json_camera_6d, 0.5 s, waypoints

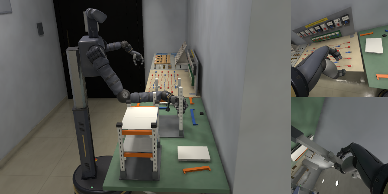R 234 78 1721, -6 39 -92, 100 -1 -7, 15, tips 16 30 124, 24 60 126, 7 60 125, -10 43 56, -22 42 51. L -63 -315 2490, 15 98 12, -94 18 -28, 40, tips 15 -19 125, 24 -74 125, 6 -75 125, -10 -40 66, -22 -39 60. Base. Camera 903, -4 -93 -36
{"right": {"position": [0.234, 0.078, 1.721], "rotation": [0.041, 0.921, 0.387, 0.997, -0.013, -0.075], "gripper": 0.015, "thumb": [0.016, 0.030, 0.124], "index": [0.024, 0.060, 0.126], "middle": [0.007, 0.060, 0.125], "ring": [-0.010, 0.043, 0.056], "little": [-0.022, 0.042, 0.051]}, "left": {"position": [-0.063, -0.315, 2.490], "rotation": [0.300, 0.074, -0.951, -0.942, 0.178, -0.284], "gripper": 0.040, "thumb": [0.015, -0.019, 0.125], "index": [0.024, -0.074, 0.125], "middle": [0.006, -0.075, 0.125], "ring": [-0.010, -0.040, 0.066], "little": [-0.022, -0.039, 0.060]}, "base": [0.000, 0.000, 0.000]}

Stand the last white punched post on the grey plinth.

{"right": {"position": [0.235, 0.106, 1.732], "rotation": [0.041, 0.921, 0.388, 0.997, -0.013, -0.075], "gripper": 0.000, "thumb": [0.017, 0.047, 0.119], "index": [0.022, 0.050, 0.122], "middle": [0.006, 0.052, 0.121], "ring": [-0.011, 0.042, 0.056], "little": [-0.021, 0.042, 0.051]}, "left": {"position": [-0.064, -0.315, 2.490], "rotation": [0.300, 0.074, -0.951, -0.942, 0.178, -0.284], "gripper": 0.040, "thumb": [0.015, -0.019, 0.124], "index": [0.024, -0.074, 0.125], "middle": [0.006, -0.075, 0.125], "ring": [-0.010, -0.040, 0.066], "little": [-0.021, -0.039, 0.060]}, "base": [0.000, 0.000, 0.000]}
